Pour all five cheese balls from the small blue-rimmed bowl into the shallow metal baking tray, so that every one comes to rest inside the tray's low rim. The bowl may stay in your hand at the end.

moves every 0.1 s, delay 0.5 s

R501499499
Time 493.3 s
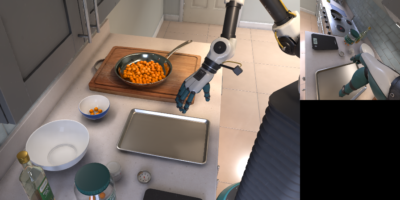C540 R540670448500600500416500446096t515488623i521606624m504606625r487607622l472604602e586569519

hold
Ri501500500r500489501l500498501
Ri502500500m501500500r500458494l502476507
Rm502500500r502436467l506446496
Rm502500500r503448447l507438468
Ri501500500r502476456l504462454
Rl502488462
Rl500500484
Rr500501495l501500494
R502501499r500500498l500500498
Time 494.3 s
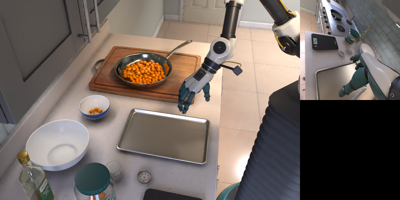C540 R540670448500600500416500446096t515488623i523605624m505606625r488551604l476564606e586569519

R501508499r500500498e498511503
R501518499r500500498e497520503
R501526499r500500498e496528503
R501526499e497528503
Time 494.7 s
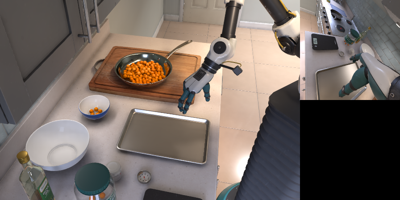C540 R540670448500600500416500446096t515488623i524605624m506606625r490540570l478538561e586569519

R501522499e499526503
R502517499e502523504
R502509499e504517505
hold
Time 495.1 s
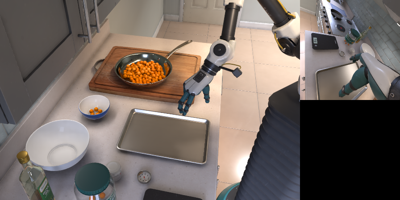C540 R540675449500600500416500446096t515488623i524605624m506606625r490540567l478539560e585575519

hold
hold
hold
hold
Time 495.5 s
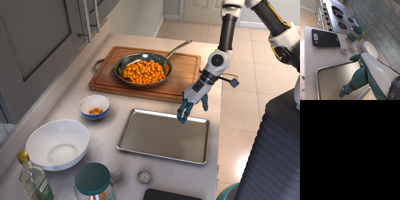C540 R540684449500600500416500446096t515488623i524605624m506606625r490540566l478539560e585584519

R492500508498500503500t500506501i500491501m500493500
R482501517495501506500t500512501i500485501m500488500
R473501526493502508500t500513501i500486501m500488500
R469502530492502508500t500513500i500489500m500488500
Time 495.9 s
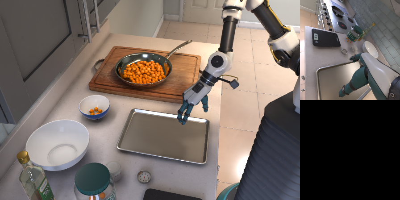C540 R540684448500600500416500446096t515488623i524605624m506606625r490540566l478539560e586584520

R467502533492502509500t500512500i500489500m500488500
R465504535492503511500t500513500i500490500m500488500
R463505537493503512500t500513500i500489500m500488500
R461507538493504512500t500510500i500495500m500489500
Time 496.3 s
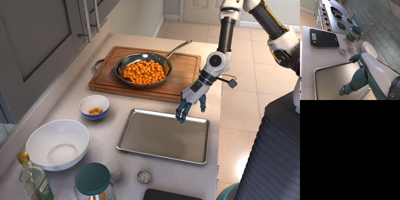C540 R535684452495600496415494447084t515496624i524593626m506598625r490540566l478539560e582595534

R460510538493505512500t500503500i500495500m500495500
R459513537492506512500t500502500m500497500
R458515536492508513500t500502500i500497500m500498500
R459515536493509513500t501512498i499493498m500493498r500501498l501501498
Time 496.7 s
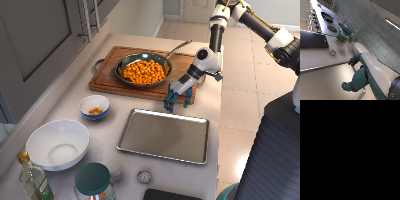C540 R521685465483597486416478451055t515511624i524581626m506583625r490540566l478539560e584624557

R459514536495510512500t500503499i500498499m500498499r500501500l501500500
R459513535497510511500t500499500i500502500m500501500
R457514532497510510500r500500501l500500501
R455514527499511509500
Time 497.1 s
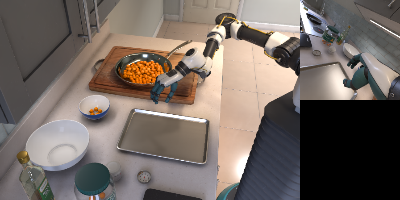C540 R505689480467592478417461460042t515518624i524574626m506575625r490540566l478539560e592658564

R453513522500511507500
R453512516501511505500t500499500
R455511513501510503500
R459509511502509502500
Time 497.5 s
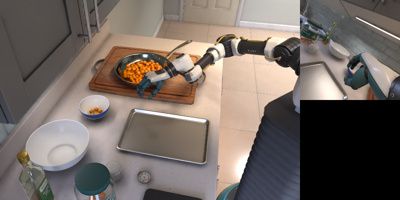C540 R488695494451584478420446473036t515522624i523573625m506573625r490541566l479539559e596680558

R465507510502508502500
R472504508502506502500
R483501505501504501500
R493498503
